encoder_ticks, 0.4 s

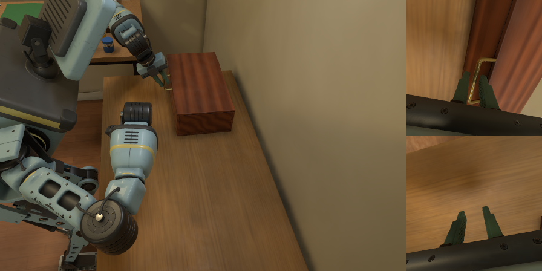R joints 135 49 -86 129 -76 95 -98, 391 -187 140, 0 0 -100, 1 100 0, 32. L joints 136 57 -97 130 71 -80 -16, 500 227 118, 47 -1 -88, 88 -2 47, 19. Torso joints 310. Base. Camera 407 -810 959, 18 64 -74, 98 -19 7
3587,2605,1066,3518,1186,3129,931,32,3600,2693,944,3526,2859,1137,1870,19,310,0,0,2048

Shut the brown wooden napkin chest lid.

3587,2605,1066,3517,1186,3129,930,32,3639,2700,984,3535,2950,1091,1856,19,310,0,0,2048
